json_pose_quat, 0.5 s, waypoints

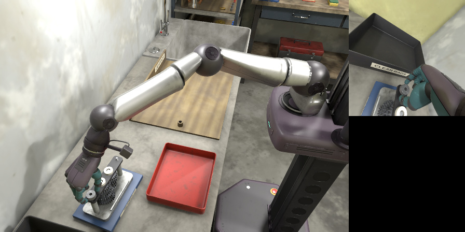R 668 439 991, 0 0 -100, 42 91 0, 19, tips 14 23 125, 16 69 125, 7 45 69, -10 41 62, -22 41 56. Base. Camera 357 810 1697, 13 -72 -68, -98 -20 1
{"arm": {"position": [0.668, 0.439, 0.991], "rotation": [0.001, -0.213, -0.977, -0.002], "gripper": 0.019, "thumb": [0.014, 0.023, 0.125], "index": [0.016, 0.069, 0.125], "middle": [0.007, 0.045, 0.069], "ring": [-0.010, 0.041, 0.062], "little": [-0.022, 0.041, 0.056]}, "base": [0.000, 0.000, 0.000]}

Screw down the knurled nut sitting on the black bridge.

{"arm": {"position": [0.669, 0.439, 0.991], "gripper": 0.000, "thumb": [0.002, 0.037, 0.124], "index": [0.028, 0.055, 0.123], "little": [-0.021, 0.041, 0.055]}, "base": [-0.001, 0.000, 0.000]}
